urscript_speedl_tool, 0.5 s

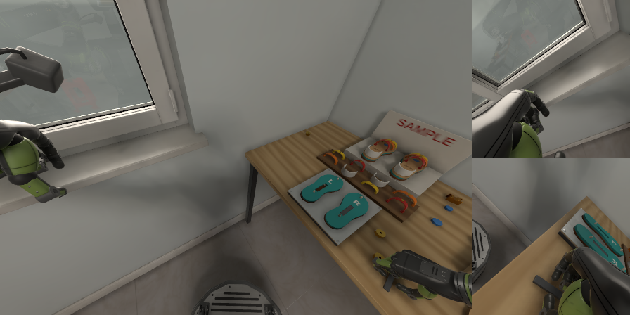R 419 543 76, -1 100 0, -65 0 76, 11, tips 17 29 106, 17 66 108, 6 43 75, -10 40 66, -21 39 60. L -295 210 165, 0 100 0, 63 0 -78, 38, tips 15 -10 115, 15 -84 116, 6 -44 74, -10 -40 66, -21 -39 59. Base. Head 1 44. Camera 543, 0 70 72, 100 0 0

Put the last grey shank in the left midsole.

speedl(in_tool([0.000, 0.000, 0.000, 0.00, 0.00, 0.00]), a=5) # right
rq_move(250) # right
set_thumb([-0.001, 0.009, 0.001]) # right
set_index([0.001, -0.018, 0.001]) # right
set_middle([0.000, 0.000, 0.000]) # right
set_ring([0.000, 0.000, 0.000]) # right
set_little([0.000, 0.000, 0.000]) # right
speedl(in_tool([0.000, 0.000, 0.000, 0.00, 0.00, 0.00]), a=5) # left
rq_move(154) # left
set_thumb([0.000, 0.000, 0.000]) # left
set_index([0.000, 0.000, 0.000]) # left
set_middle([0.000, 0.000, 0.000]) # left
set_ring([0.000, 0.000, 0.000]) # left
set_little([0.000, 0.000, 0.000]) # left
set_base([0.000, 0.000, 0.000])
set_head([0.00, 0.00])
